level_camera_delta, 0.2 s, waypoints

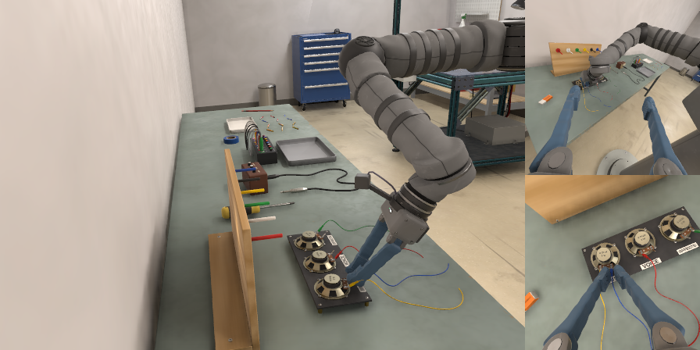R 146 465 656, -53 84 5, 9 0 100, 8. L 486 209 532, -70 29 65, 65 -11 75, 124. Camera 505, -2 37 93, 100 6 0

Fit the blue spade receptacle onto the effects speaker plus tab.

R499502500500500500501 L500500500
